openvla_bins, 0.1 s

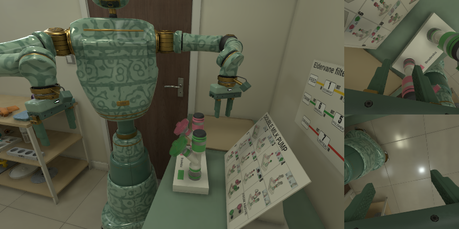R -353 58 550, 1 91 41, -24 40 -88, 94. L 201 -2 698, -1 91 41, -96 11 -26, 38. Base. Camera 1366, 0 -91 -40

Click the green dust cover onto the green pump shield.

done
